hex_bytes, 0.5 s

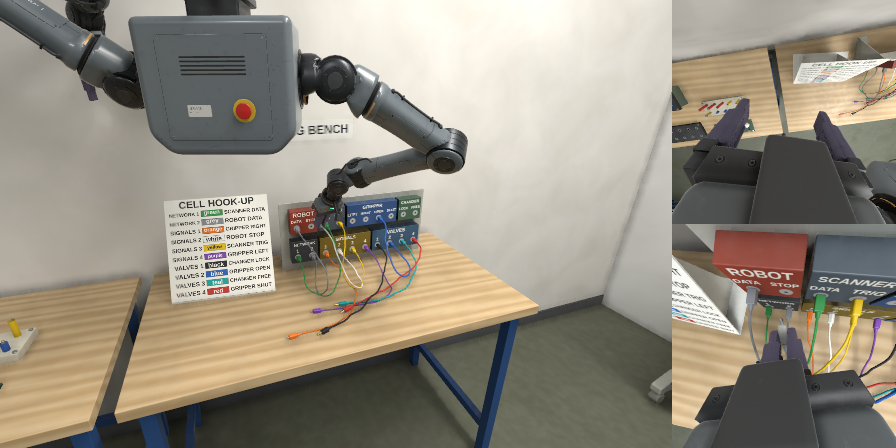R -61 470 1170, -31 85 42, 81 1 58, 13. L -681 29 1105, 2 99 10, 100 -2 0, 94. Base. Camera 714, 0 38 93, 100 0 0

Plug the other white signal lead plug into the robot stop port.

8C47EAA2C643804AD2FFF800800800800800800000800800800
